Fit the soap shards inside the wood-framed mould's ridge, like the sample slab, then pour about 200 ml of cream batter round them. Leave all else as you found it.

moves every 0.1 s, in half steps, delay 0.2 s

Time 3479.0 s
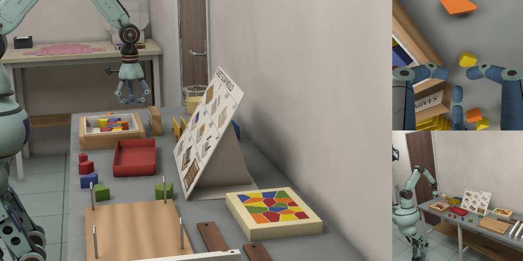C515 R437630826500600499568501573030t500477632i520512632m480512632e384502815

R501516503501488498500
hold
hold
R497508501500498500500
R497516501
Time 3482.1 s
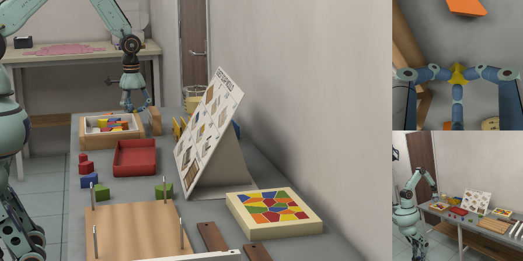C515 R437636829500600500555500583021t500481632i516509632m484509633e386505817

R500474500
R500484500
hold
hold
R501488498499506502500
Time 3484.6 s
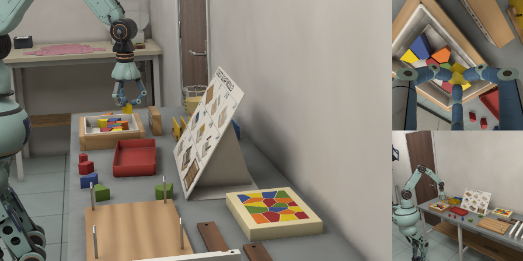C515 R437621777499600500541501409021t500482632i516509632m483509633e379497792

R500528487500520500500
R499518496
R500506500498502499500
hold
hold
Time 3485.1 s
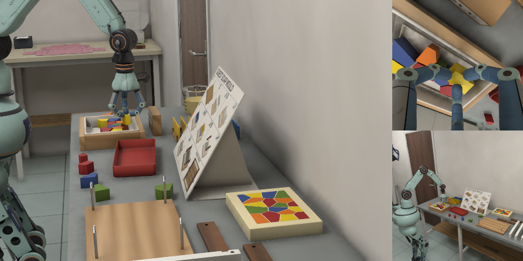C515 R437627771499600501522501402021t500481633i516509632m483509633e383501788

R497502501501496503500m507497495
R497508501501496504500i495500498
R497512501501498504500
R499516502
R497516501t500502499m506497496
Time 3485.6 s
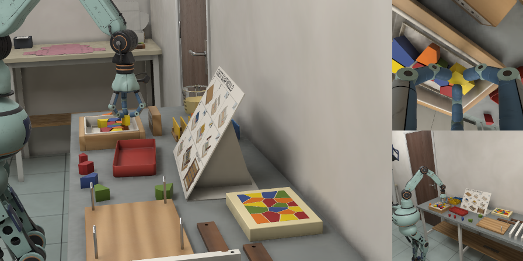C515 R437629772497600500524501403021t500481633i516509632m483509632e384502788

R496516501
R496516501
R496516501
R496512501
R497508501
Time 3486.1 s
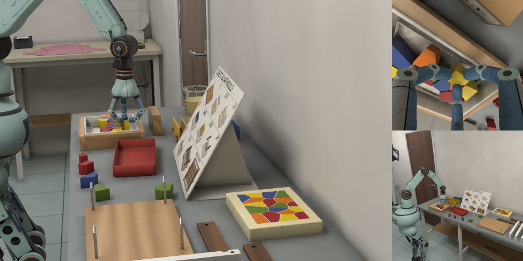C515 R436633772496600501524501403021t500481633i516509632m483509632e386504787

R500504500
R500504500
R500504500m506498496
R502504501t500501499i496500498m505498498
Ri499500499m502499499
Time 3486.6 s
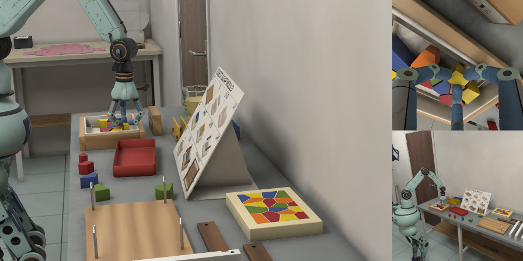C515 R436635772496600501524501403021t500481633i516509632m483509632e387505787

Rt500499500i501501500m499501500
Rt500497500i503501500m498501500
hold
hold
hold
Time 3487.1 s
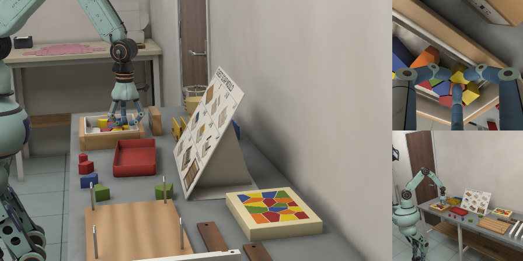C515 R436635772496600501524501403024t500480633i517510632m482509632e387505787

R500494500
R500488500i502501501
R500478500i501501501
R500470500m500501500
R500466500
R500468500
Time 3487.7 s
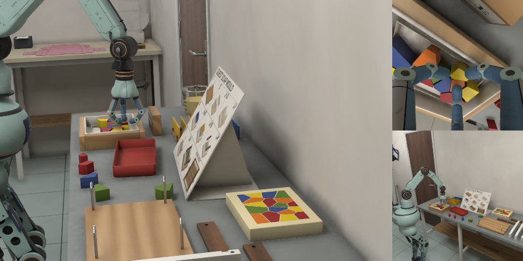C515 R436632772496600500524501403027t500478633i519511633m481510632e384503788

R500482500i499500500
R500494500
hold
hold
R498496489500494500500t500496500i504502500m496502500
R494494470500484500500
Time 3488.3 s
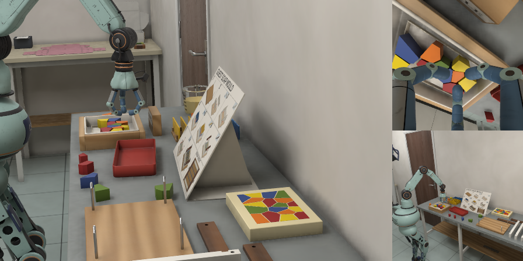C515 R436626772496600501524501403027t500478633i518511633m481511633e382500788

R487496442501470498500m497502500
R479500416503456499500
R475500399503438499500
R475500391503424499500
R475500393501416498500
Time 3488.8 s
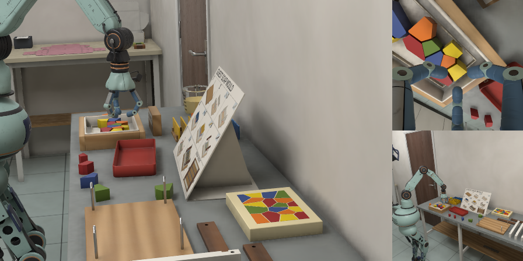C515 R432625757497600501550502413035t500474633i522513633m478513633e380501780

R476502402501416498500
R477500405501416498500
R477500405501414498500
R479500405501414498500
R478500407499416497500
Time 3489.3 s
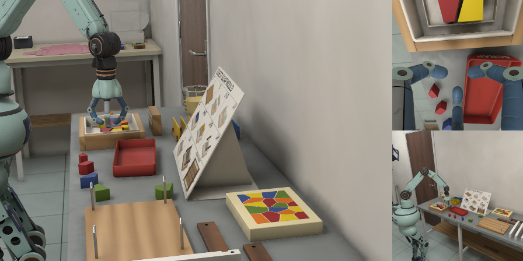C515 R426625729499600501597502474035t500474633i522513633m478513633e377504765

R478500403499416497500
R476502400498416499500
R477506398498420499500
R476510402500426500500
R478522413500440500500
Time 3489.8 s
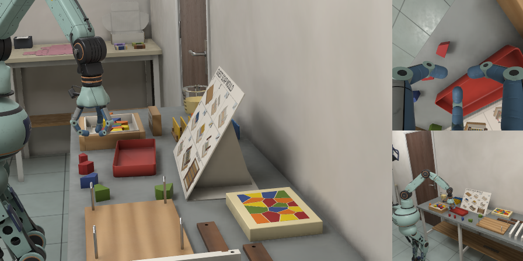C515 R420625705500600500590500544035t500474633i522513633m478513633e375509754

R484532433499456497500
R491536459499470497500
R496532482498482499500
R499518496
R500506500498498499500
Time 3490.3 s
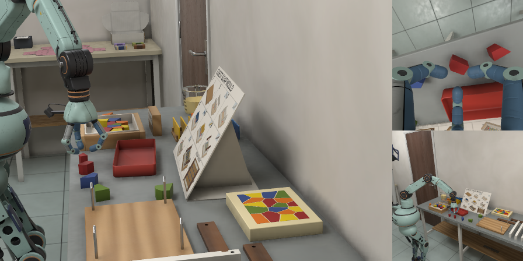C515 R415633684500600501556499583035t500474633i522513633m478513633e374522740

hold
hold
R501506498
R503514499
R503518499499498502500
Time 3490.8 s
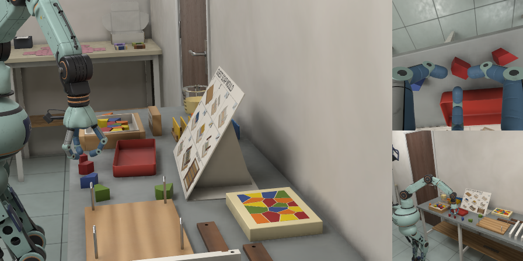C515 R415634683501600500554500584035t500474633i522513633m478513633e374522740

R500518500
R500518500500500500500
R499516502
R500512500
R500506500
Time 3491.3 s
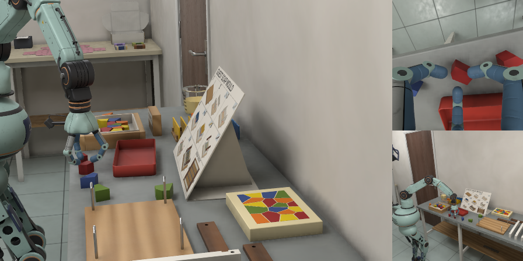C515 R416639683500600500553500585035t500474633i522513633m478513633e375525739

R500502500
Rt500506500i495497500m505497500
Ri491495500m509495500
Ri495497500m504498500
Rt500503500m502499500
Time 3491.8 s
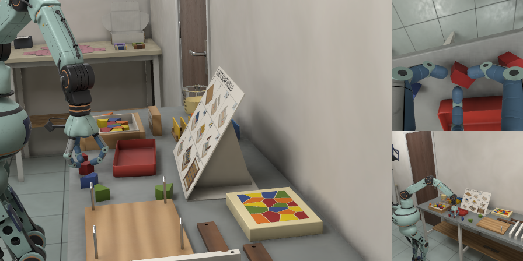C515 R416640683500600500553500585031t500477633i521512633m480512633e375526739

Rt500503500i499501499m500501499
Rt500503500
Rt500504500
Rt500500499i496498498m504499498
Rt500501498i493496496m507497496
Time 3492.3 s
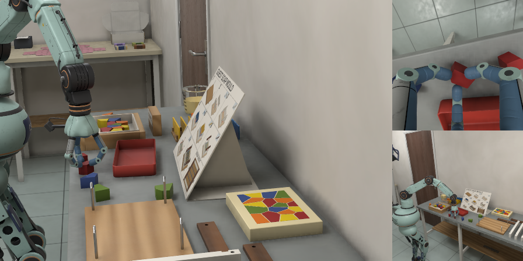C515 R416640683500600500553500585025t500482633i519510634m481510633e375526739

Rt500501498m507496496
hold
hold
hold
R500498500
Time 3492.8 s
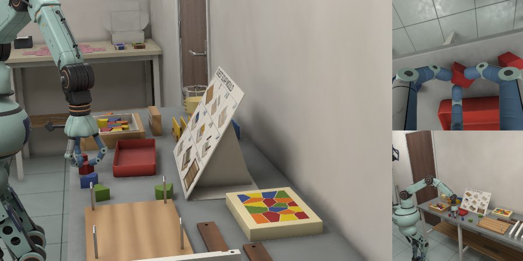C515 R416640683500600500553500585024t500482632i518509633m481510633e375526739

R500492500
R500486500
R500480500
R500472500
R500468500
R500468500
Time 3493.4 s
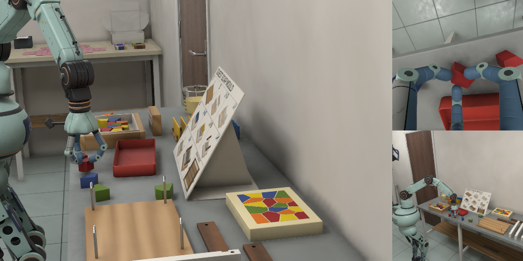C515 R416637683500600500553500585024t500482632i518509633m481510633e375524740

R500472500
R500484500
hold
hold
R500484500500506500500
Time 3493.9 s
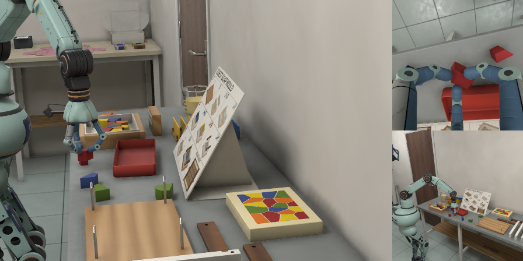C515 R416630683500600500553500585024t500482632i518509633m481510633e373520741

R502468505500514500500
R505456517500524500500
R509450529500532500500
R512454543500538500500
R516462555502546501500
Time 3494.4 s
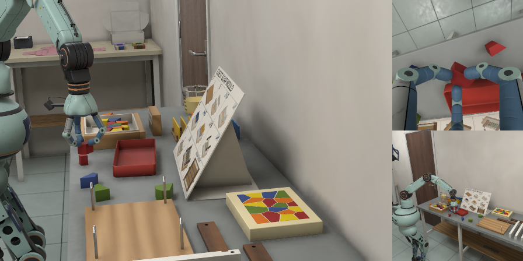C515 R416624685500600500562500578024t500482632i518509633m481510633e372516744

R520472569502556501500
R525482579500564500500
R526492586500574500500
R527498590500582500500
R526502588501584498500
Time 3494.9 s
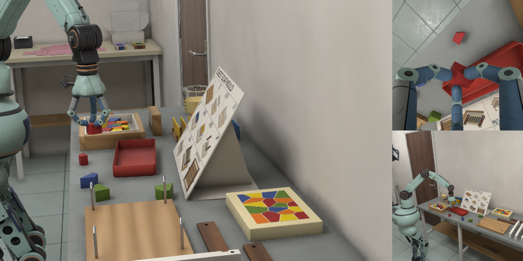C515 R421615701500600499591500541024t500482632i518509633m481510633e372506755

R526504586503584499500
R526506588503584499500
R525506590500584500500
R527506590500584500500
R528508593503584499500
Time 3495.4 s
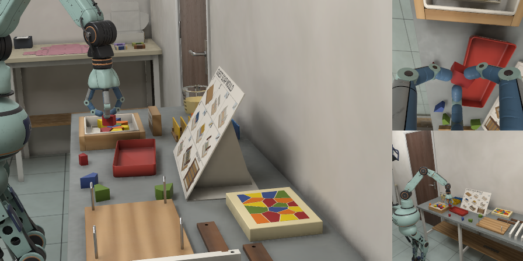C515 R429616728501600499590499457024t500482632i518509633m481510633e375500771

R527512595503580499500
R529516597501576498500
R525524585501562498500
R519534566503548499500
R511538540502532501500
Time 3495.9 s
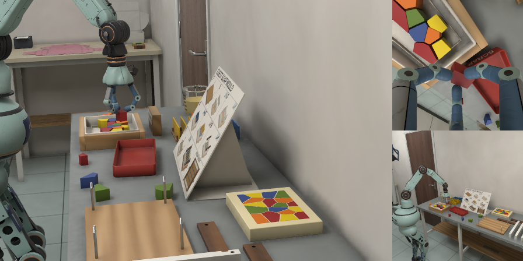C515 R436619752501600499543499410024t500482632i518509633m481510633e378498780

R505534517500520500500
R502518505501510498500
hold
hold
R497506501500500500500
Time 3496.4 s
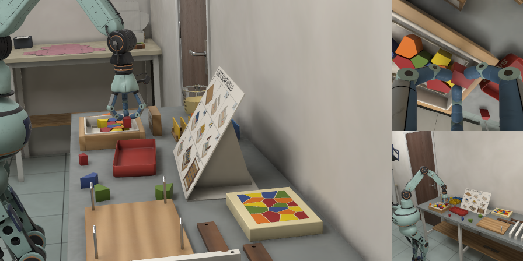C515 R439627762501600499516499401024t500482632i518509633m481510633e383502783

R499512502497502501500m508498497
R499516502
R499518502
R500520500
R500520500m507498496
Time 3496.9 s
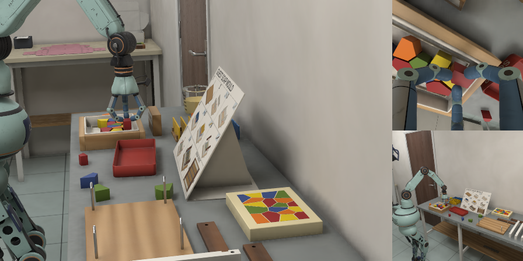C515 R438629762501600498515498401024t500482632i518509633m481510633e384503783

R497516501
R496510505
R492506505
R489502507
R492500504
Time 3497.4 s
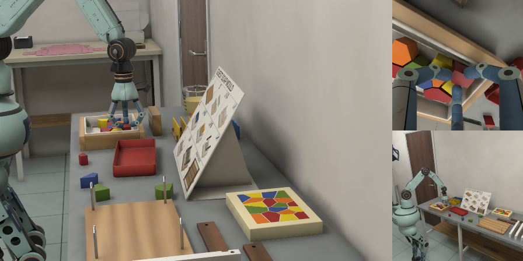C515 R438634763501600498515498401024t500482632i519509633m481510634e386505783

hold
R502500501
R503500503
hold
hold
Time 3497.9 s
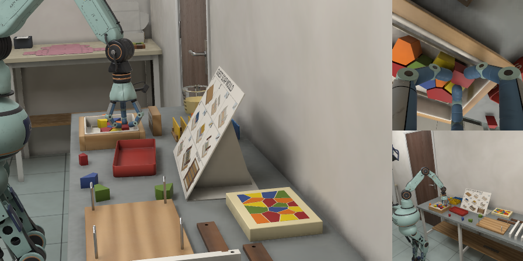C515 R437634764501600498515498401024t500482632i519509633m481510634e385505784

hold
R501500498
R501504498
R501506498m508498495
R500506500
R500504500t500501499i494499497m506498496
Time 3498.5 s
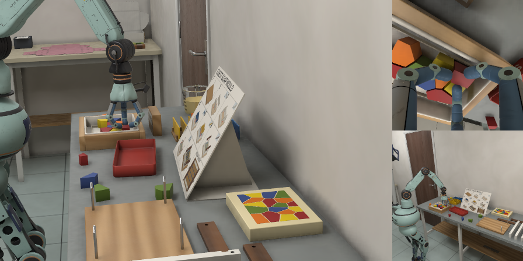C515 R437635764501600498515498401024t500482632i519509633m481510633e386505783

Rt500501500i498500499m502499499
Rt500499500i501501500m499501500
Rt500497500i503502500m497502500
Rt500496500i504502500m496502500
Rt500496500i502502500m498502500
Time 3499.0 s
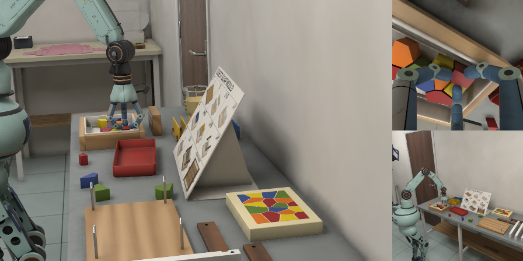C515 R437636764501600498515498401025t500481632i519509633m480510633e386505783

Rt500497500
hold
hold
R500496500
R500488500
R500478500
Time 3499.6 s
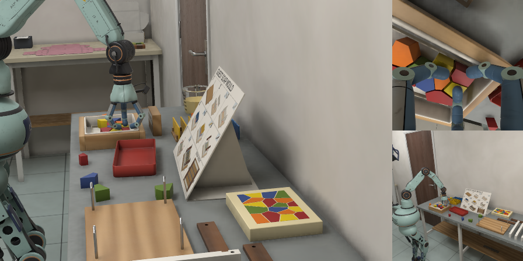C515 R437635764501600498515498401032t500477632i521511633m478512633e386505783

R500470500t500499501
R500466500
R500468500m501500499
R500480500
hold
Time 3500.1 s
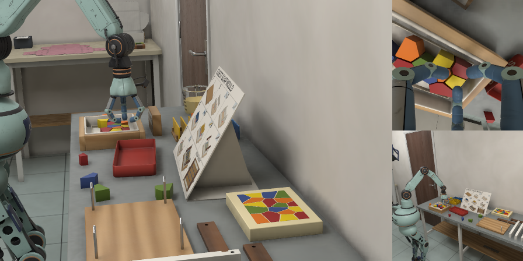C515 R437628764501600498515498401032t500476633i521511633m478512633e382501785

hold
Ri500501499
Ri498500499
R495496490500498500500t500503499i495498498m503498499
R489492477500492500500t500501500i499500500m500499500
R478492454500484500500t500503499i498499499m503498499
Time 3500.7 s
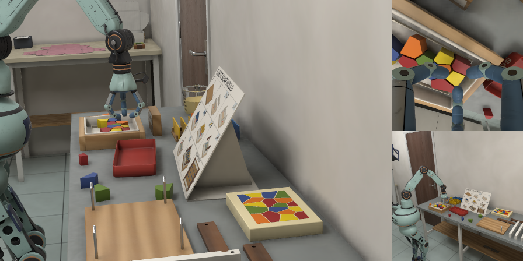C515 R437627763501600498515498401032t500476633i520512632m479512632e381500784

R469498432500474500500t500500501i501501501m500500501
R461500414502462501500t500499500
R455502401501452503500t500499500
R454500398499446502500
R454500396500442500500
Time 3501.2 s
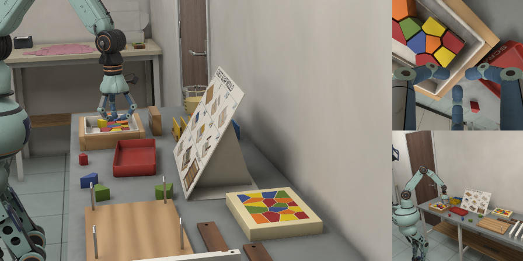C515 R429625746501600500539499408028t500477633i519511633m481511633e377500774

R454502398500442500500
R453504400499444502500
R458508410499452502500
R466514422500462500500
R473524439500470500500
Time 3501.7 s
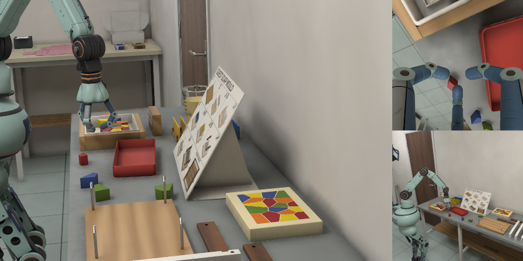C515 R416626718501600500580500440029t500477632i519511633m481511633e372503760

R480532456497478501500
R488532474497486501500
R495526490500492500500
R499516497
hold
